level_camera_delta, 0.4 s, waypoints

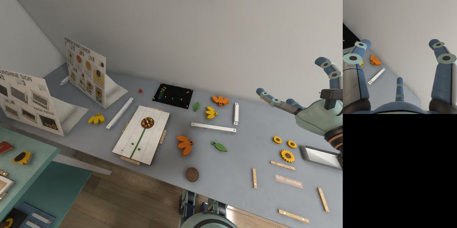R 342 231 248, -3 14 99, 98 -19 5, 136, tips 0 -75 148, 66 38 148, -66 38 148. Base. Camera 574, 0 83 56, 100 0 0

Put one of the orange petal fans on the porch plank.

R491547540468478431493t500503499i496497500m505497500 B500500500
